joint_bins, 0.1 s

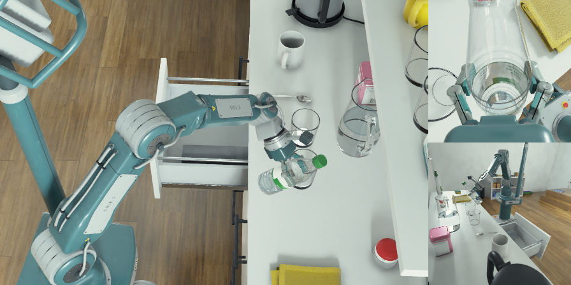R joints -47 36 88 -56 64 98, 523 321 382, 59 -46 -67, -43 -87 22, 55. Base. Camera 446 -536 1698, -9 57 -81, 99 17 1

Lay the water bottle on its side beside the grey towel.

126 129 121 145 133 114 184 128 128 128
